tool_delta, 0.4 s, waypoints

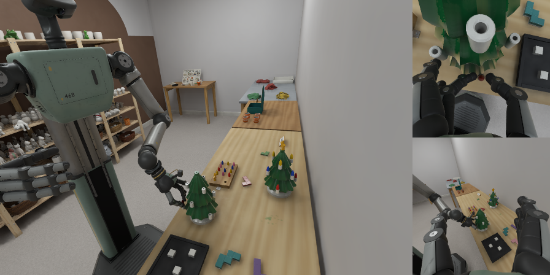R -339 195 351, 72 11 69, 69 3 -73, 126, tips 0 -75 145, 23 74 147, 0 74 147, -23 74 147. L -160 599 650, 50 85 -14, -24 -1 -97, 15, tips 0 17 145, 23 -79 145, 0 -16 146, -23 -78 145. Base. Camera 688, -4 42 91, 100 9 0

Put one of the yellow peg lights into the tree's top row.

R500500500500500500500 L497500491500500500504t500502500i500482488m500498500r500481488 B500500500
